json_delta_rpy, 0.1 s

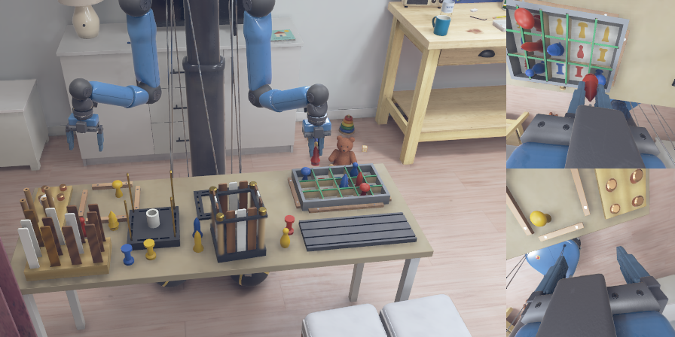R 312 -410 161, 8 -7 -99, 0 -100 7, 94. L 345 422 159, 7 4 -100, 7 -100 -4, 22. Base. Camera 1901 137 1226, -81 3 -59, 3 100 1

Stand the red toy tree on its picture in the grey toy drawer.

{"left": {"position": {"x": -4.4, "y": 23.8, "z": 1.2}, "grip": 0.00}}
